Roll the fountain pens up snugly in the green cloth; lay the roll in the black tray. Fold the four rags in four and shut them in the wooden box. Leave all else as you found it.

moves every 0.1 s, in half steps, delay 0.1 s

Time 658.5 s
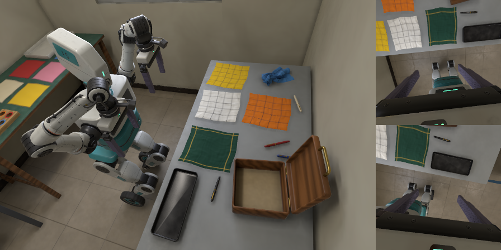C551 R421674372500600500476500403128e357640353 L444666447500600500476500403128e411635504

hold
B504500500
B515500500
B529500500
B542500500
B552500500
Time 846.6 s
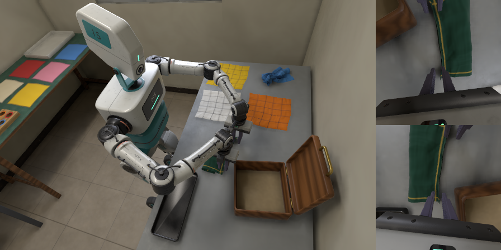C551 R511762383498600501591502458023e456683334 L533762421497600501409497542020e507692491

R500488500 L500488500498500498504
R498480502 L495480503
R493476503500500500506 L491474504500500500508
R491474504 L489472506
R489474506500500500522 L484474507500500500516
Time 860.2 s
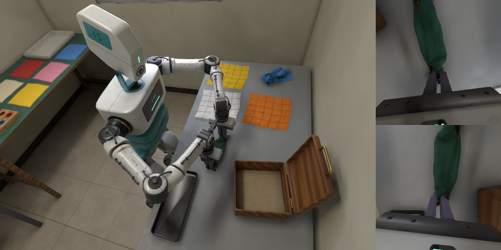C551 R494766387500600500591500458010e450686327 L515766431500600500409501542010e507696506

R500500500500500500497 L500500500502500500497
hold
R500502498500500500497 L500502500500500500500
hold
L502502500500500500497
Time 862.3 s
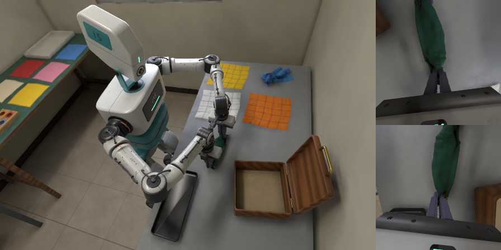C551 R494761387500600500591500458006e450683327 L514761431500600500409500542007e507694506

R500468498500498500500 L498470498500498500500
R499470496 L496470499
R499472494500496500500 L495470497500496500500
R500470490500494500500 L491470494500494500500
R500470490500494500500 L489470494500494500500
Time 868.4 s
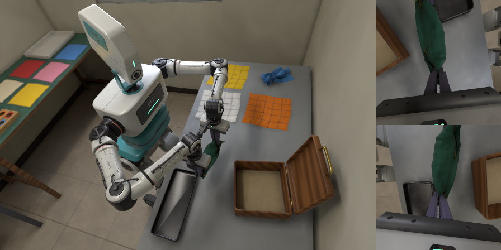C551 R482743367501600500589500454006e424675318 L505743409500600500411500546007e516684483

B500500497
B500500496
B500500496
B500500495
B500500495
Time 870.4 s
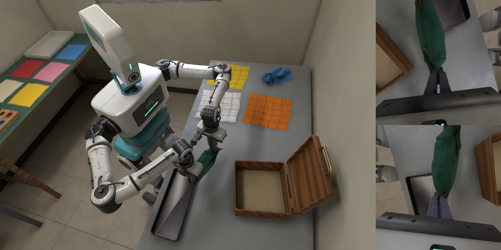C551 R474743359501600500584500445006e412675317 L501743399500600500417500555007e519684471

B500500492
B500500492
B500500492
B500500493
B500500494
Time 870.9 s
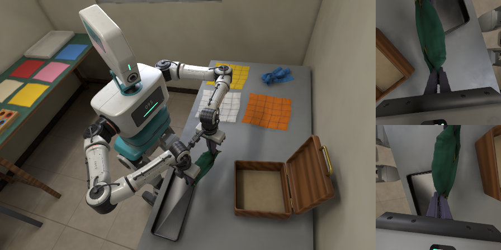C551 R471743357501600500582500443006e408675316 L499743396500600500418500558007e520684468

B500500494
B500500494
B500500495
B500500496
B500500496
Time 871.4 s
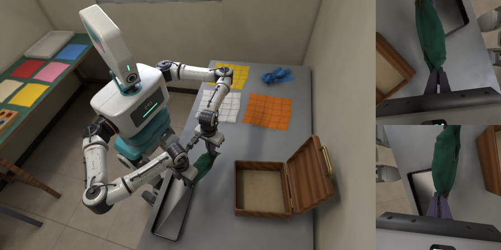C551 R469743355501600500581500441006e405675316 L498743394500600500420500559007e521684465

B500500497
B500500497
hold
hold
hold
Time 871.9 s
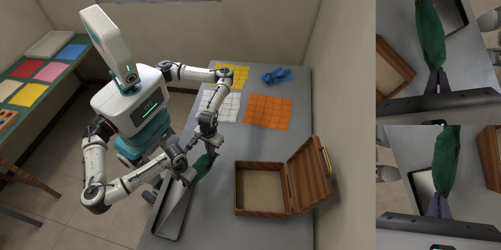C551 R468743355501600500580500440006e403675316 L497743393500600500420500560007e521684464

B500500499
B500500498
B500500497
B500500496
B500500495
B500500494
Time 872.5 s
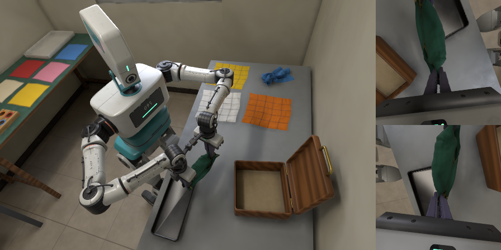C551 R467743354501600500579500439006e402675316 L497743392500600500421500561007e521684463

B500500493
B500500492
B500500492
B500500492
B500500492
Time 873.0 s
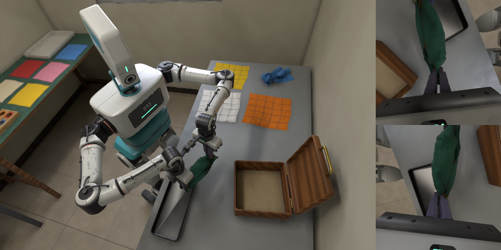C551 R465743352501600500578500437006e399675316 L495743389500600500423500563007e521684460

B500500492
B500500492
B500500492
B500500493
B500500494
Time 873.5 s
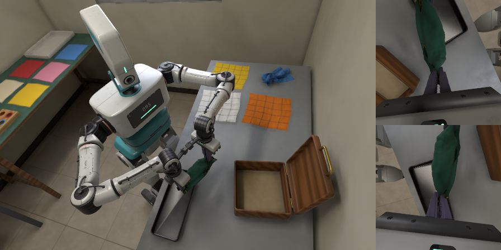C551 R462743350501600500576500435006e395675316 L494743386500600500425500566007e522684456

B500500495
B500500496
B500500497
hold
hold
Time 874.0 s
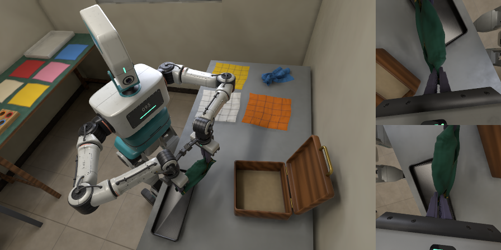C551 R460743349501600500575500433006e392675317 L493743385500600500426500567007e522684454

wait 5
R497500495502500502500 L495500497502500502500
R492500490503498505500 L487500495503498503500
R487500485505496505500 L479500492505496505500
R483500482507494506500 L475500491507492506500
R480500479507492508500 L470500489507492508500
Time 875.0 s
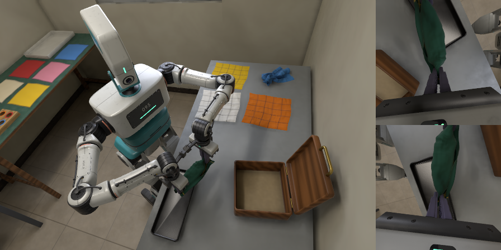C551 R459743347498600502576503435006e391675316 L490743384498600502424497565007e521685451

R479500475508490512500 L466500487508490510500
R475500472509488514500 L461500483510488512500
R474502470509488514500 L457502483509488514500
R474504470509488514500 L455504482509488516500
R474504470509486514500 L457504483511488517500
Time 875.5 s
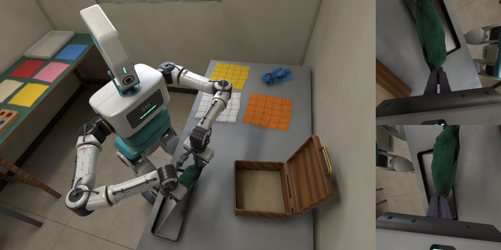C551 R453743340486599510581517443006e389677316 L480743379487599509419484556007e516686443

R475504472511486517500 L459504483511488517500
R477504473510488519500 L458502485509488516500
R479504475508490518500 L462504486509488516500
R480504479508490518500e517498506 L464504486510490519500
R480506479508490518500e523490507 L466506487510490519500e483512482
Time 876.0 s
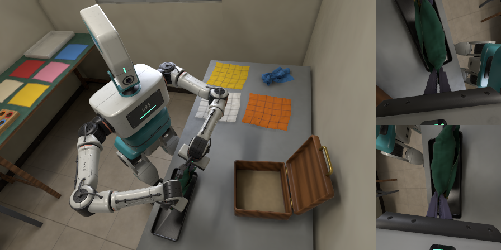C551 R446744332470594516583534455006e392679316 L469744375470594516417466544007e511690435

R484504480508490518500e527486510 L468506487508490518500
R484506480508490518500e532486511 L470506487508490518500
R483508482508490518500e534492511 L471510490508490520500
R485510485508490518500e538492514 L471510490508490520500
R487514485506492520500e541500517 L473512490508492520500
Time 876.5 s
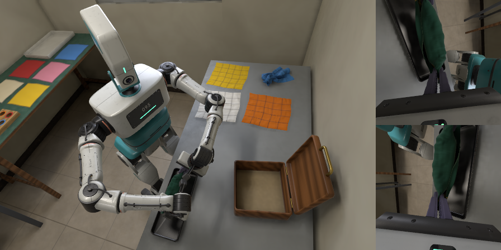C551 R441746327452585521579552467006e400676319 L460746371452586520421448533007e507695431

R489514485506492520500e547502520 L475514491506492520500
R486514487506492520500e545508520 L475514491506492520500
R490512488505494517500e539516519 L479514492506494518500
R492512490505494515500e537520518 L483512494507494516500
R493512494505494513500e535512520 L487510495505494513500
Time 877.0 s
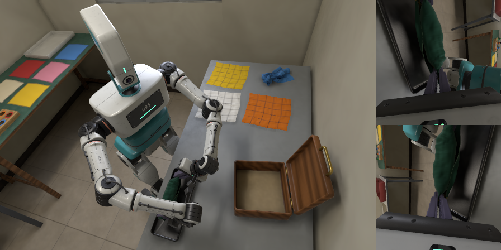C551 R438749323436574521570568476006e411678324 L453750369436574522430432524007e503702429

R495510497504496511500e535504520 L491510496504496511500
R497506495502498509500e529502518 L492506498502498509500
R499504496501498506500 L494504499501498506500
hold
hold
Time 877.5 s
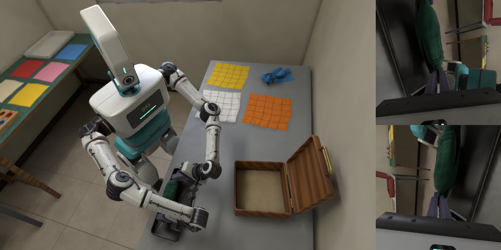C551 R437752322428566522563575480005e419680329 L451752368429566522436425519007e500706428

R498500500502500500500 L500500500
hold
hold
hold
R500504500 L500504500
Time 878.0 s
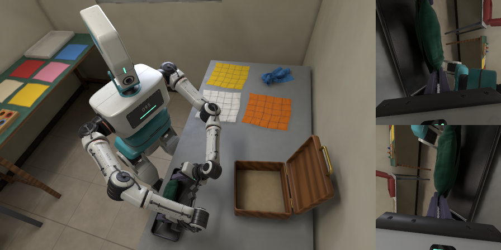C551 R437752321428566522563575481005e419680329 L451752368428566521436425519007e500706428

R500508500 L500508500
R500512500e503502505 L500512500
R500516500e505504505 L500514500
R500516500 L500518500
R500518500 L500518500
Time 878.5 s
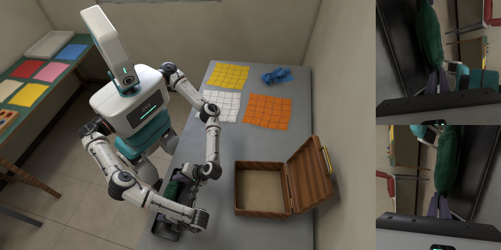C551 R437754321428566522563575481005e420682330 L451754368428566521436425519007e500707428

R504518501 L502518500
R508514500500500498500 L507514497
R515512495498500498500 L513512495500500498500
R520510492499500496500 L520510494499500496500
R520510494499500496500 L524508495499500496500
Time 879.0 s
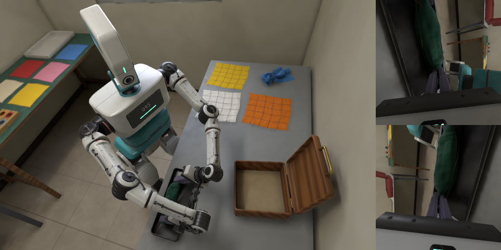C551 R439759321429567522564574480005e422685332 L452759367429567521436425519007e498708427

R520508494497500495500 L522508494499500496500
R520506494497498495500 L518506494499500494500
R518506494499498494500 L518506494497500493500
R518506494497500493500 L518506494497500493500
R517504495497500493500 L517504495497500493500
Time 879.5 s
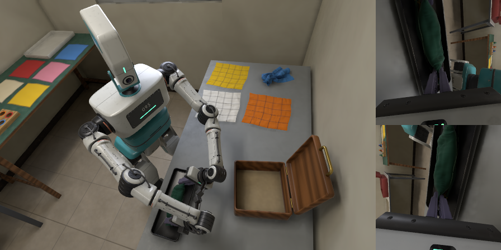C551 R444761319432570520568571480005e425688335 L458761365432571520432429521007e498706426

R513502497497500493500 L513502495497500493500
R511502496499500494500 L511502496499500494500
R509502496499500496500 L509502498499500496500
R507502497498500498500 L507500497
hold
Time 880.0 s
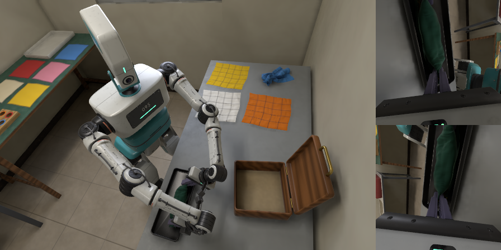C551 R448762318436575519571567478005e426688336 L461762364437575519428434522007e498705426

hold
hold
hold
hold
hold
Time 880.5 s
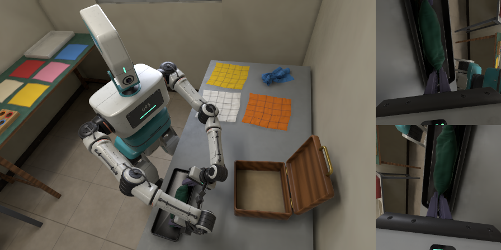C551 R448762318437575519572566478005e426688336 L462762364437575519428434522007e498704426

hold
hold
hold
hold
R500500500500500500510 L500502500500500498505
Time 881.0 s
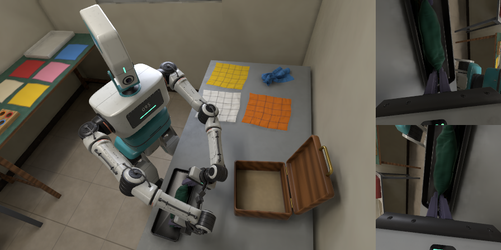C551 R448762318437575519572566478005e426688336 L462762364437575519428434522007e498704426

R500500500500500500507
hold
hold
L500498500500500500506
R500500500500500500503
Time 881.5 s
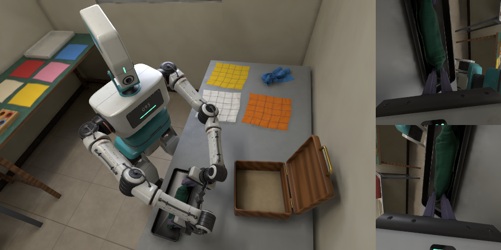C551 R448762318437575519572566478015e426688336 L462762364437575519428434522012e498704426

hold
hold
hold
hold
R500500500500500500507 L500502500500500500507
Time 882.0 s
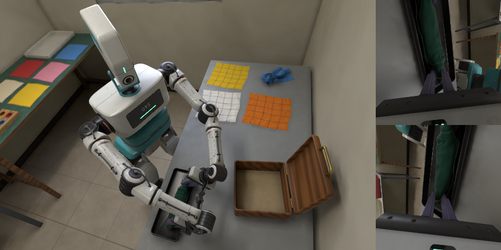C551 R448762318437575519572566478018e426688336 L462762364437575519428434522018e498704426

L500500500
R498502502500500500507 L498498500500500500514
R496500501 L496496501
R496504501502500498506 L500502502500500500507
R496502501 L498500502
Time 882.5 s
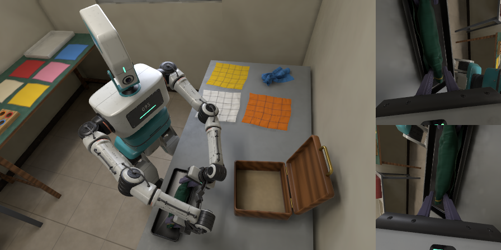C551 R447761318437575519572566478032e425687335 L461761364437575519428434522032e498704426

R496502501500500500503 L498502502500500500503
R495500503 L496500501
R496498501 L498498502
R500494500500500498500 L500494500
R504492499 L504492499500500498500
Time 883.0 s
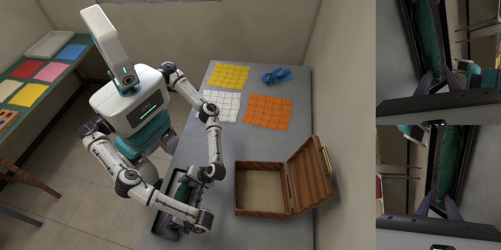C551 R446760319437575519572566478040e423685333 L460760365437575519428434522040e499704427

R509490498499500496500 L509490498499500496500
R513488497499500496503 L511488496499500494503
R513482495497500493500e502480500 L513484495499500494500e500490498
R513480497498500491505 L513480497497500493505e510480502
R513476497496500489500 L513476497496500489500
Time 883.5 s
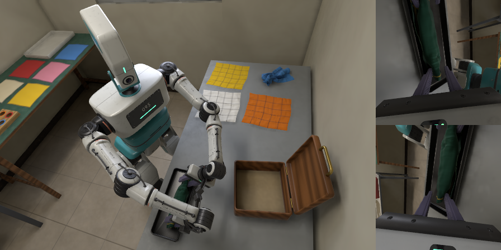C551 R449757318440578518574563478042e423682333 L463757364440578519426437523041e500702426

R511472496495500485503 L513470497495500483503
R511468496494500480500 L511468496494500480500
R511468496494500480504 L511470496494500482504
R509474498494500482500 L509474498494500482500
R507480497495502483507 L507480497494500482507
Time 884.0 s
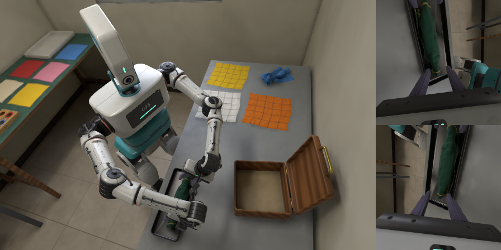C551 R452749317452587514583550475052e415671327 L466749363452587515417450525052e504694428

R504486499496502481500 L504486499494500482500
R502490498494500480507e454472484 L502490500494500480507
R498490498494500480500e452470486 L500492502494500480500
R496490499494500482507 L497492503495500483507
R492492498495500483500 L495492505495500483500
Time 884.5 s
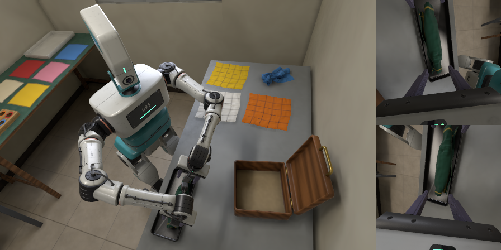C551 R453745316469595509591532472066e402662323 L467745363469595509409468528066e506689429

R492494498496500481506 L493494505494500482506
R490494500494500480500 L491492506494500482500
R485494501494500482506 L490494508494500482505e500474498
R486496499495500485500 L490496508495500483500e497478495
R486498499495500485503 L488498508495500485504e493484492
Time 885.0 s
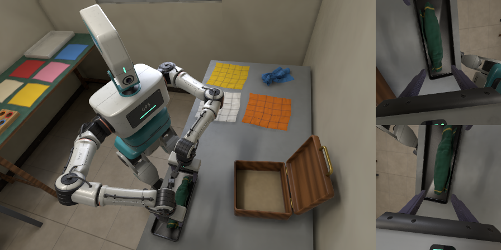C551 R450743316486599504595514471085e387659319 L465743364486599504405486529084e506683429

R485498501497500487500 L488498508495500487500
R487498501498500489500 L490498508496500489500
R492500500498500491500 L491498504498500491500
R492500500497500493500 L493500503499500494500
hold
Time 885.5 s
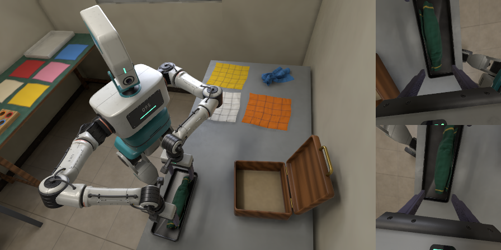C551 R447742316499600500596502471088e375659317 L462742366499600500404499529088e505680428

R498500500500500500503 L500500502500500500503
hold
hold
hold
R500500500500500500503
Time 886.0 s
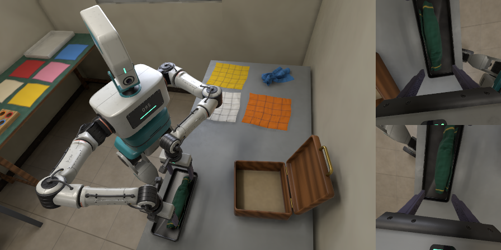C551 R446742316500600500596500471088e373659317 L462742367500600500404500529091e505680428

Re504494501
hold
hold
hold
hold
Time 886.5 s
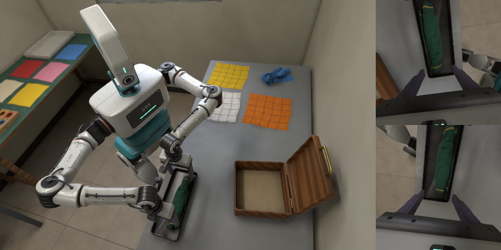C551 R446742316500600500596500471091e373659317 L462742367500600500404500529091e505680428

R501502504500500500495 L498502498500500500495
R505504507502500500486 L500504492498500500486
R508504510502500498500 L501506488
R510506510502500498486 L501508486498500502482
R511510515502500498500 L502510482
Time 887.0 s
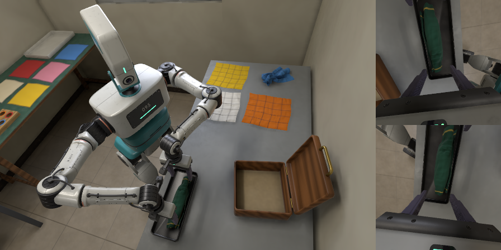C551 R448743318500600501596500471067e374659317 L462743365500600499404500529067e504680427

R515512517504500499486 L502512480496500501485
R515512517504500499500 L501512478
R513514517504500499485 L501514478496500501485
R512516519504500499500 L500516480494500501500
R513518517504500499485 L500518482494500501486
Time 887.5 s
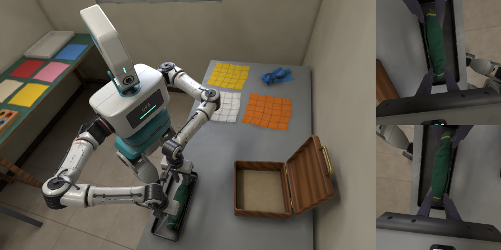C551 R451747323501600505596500471034e377660317 L462747359499600496404500529033e503682426

R509518516505500497500 L499518484496500501500
R507518514505500497488e506502499 L497518483496500501488
R507518514504500499500 L497518483496500501500
R507518514504500499500 L499518487496500501500
R505520513 L497520487
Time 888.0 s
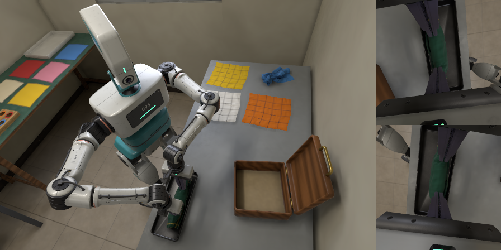C551 R454752327502600509596500471003e380662317 L462752354498600492404500529003e502685425

R504522511 L497520487
R502522509 L498522491
R503522507 L497522495
R502518502 L498518498
R500516500 L500514498
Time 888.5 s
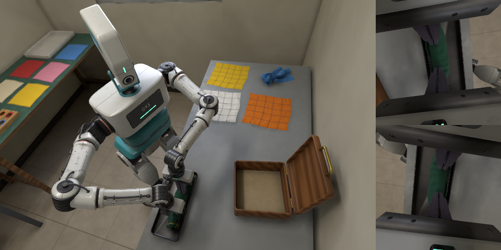C551 R454758330503599510596500471003e382664316 L461758352497600491404500529003e500689424

R500512500 L500512500
R498512500 L500514502
L500506500
R498504500
hold
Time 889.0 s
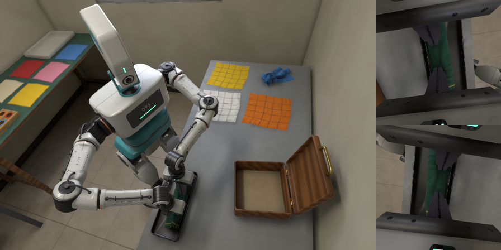C551 R454760329503599510596500471003e383666316 L461760352498600491404500529003e500690424

R500502500
hold
hold
hold
hold
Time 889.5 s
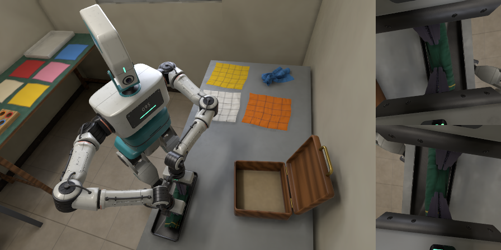C551 R454760329503599510596500471003e383666316 L461760352498600491404500529003e500690424

hold
R500502500 L500502500
R500504500 L500504500
R500506500 L500506500
R500506500
